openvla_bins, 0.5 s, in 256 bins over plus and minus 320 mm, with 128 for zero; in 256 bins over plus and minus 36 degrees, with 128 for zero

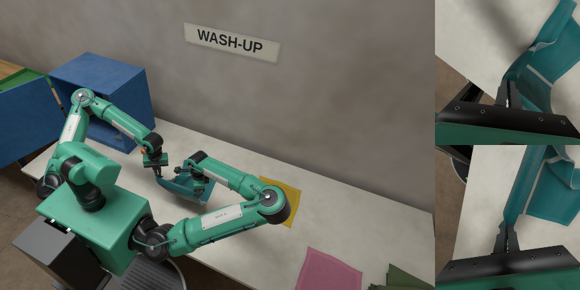R -87 217 1218, -4 72 69, -11 -69 71, 3. L -290 139 1289, -4 72 69, 99 -7 14, 5. Base. Camera 1236, 2 -70 -71

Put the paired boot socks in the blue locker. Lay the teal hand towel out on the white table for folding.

121 153 133 109 141 150 0 121 153 133 114 88 106 15 128 128 128
